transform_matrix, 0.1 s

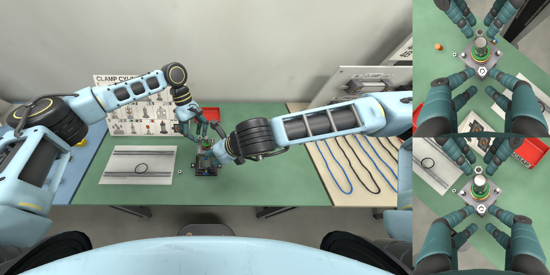R 367 -36 190, 34 28 -90, 65 -76 0, 22, tips 19 -19 131, 19 19 131, -19 15 130, -19 -15 130. L 447 35 189, -35 -29 -89, -64 77 1, 22, tips 18 20 131, 19 -18 131, -19 -15 130, -19 15 130. Base. Head 0 54. Camera 127 0 622, 58 0 -81, 0 -100 0
right matrix: 0.683 0.648 0.336 0.367 0.583 -0.761 0.283 -0.036 0.439 0.003 -0.899 0.190; gripper: 0.022; thumb: 0.019 -0.019 0.131; index: 0.019 0.019 0.131; middle: -0.019 0.015 0.130; ring: -0.019 -0.015 0.130
left matrix: -0.681 -0.642 -0.354 0.447 -0.574 0.767 -0.287 0.035 0.455 0.008 -0.890 0.189; gripper: 0.022; thumb: 0.018 0.020 0.131; index: 0.019 -0.018 0.131; middle: -0.019 -0.015 0.130; ring: -0.019 0.015 0.130
base: 0.000 0.000 0.000
head: 0.000 0.948

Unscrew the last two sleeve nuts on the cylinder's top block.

right matrix: 0.867 0.227 0.443 0.364 0.203 -0.974 0.101 -0.027 0.454 0.003 -0.891 0.191; gripper: 0.014; thumb: 0.019 -0.015 0.131; index: 0.019 0.014 0.131; middle: -0.019 0.013 0.131; ring: -0.019 -0.013 0.131
left matrix: -0.867 -0.224 -0.446 0.450 -0.203 0.975 -0.096 0.026 0.456 0.008 -0.890 0.190; gripper: 0.014; thumb: 0.019 0.016 0.132; index: 0.019 -0.014 0.132; middle: -0.019 -0.013 0.131; ring: -0.019 0.013 0.131
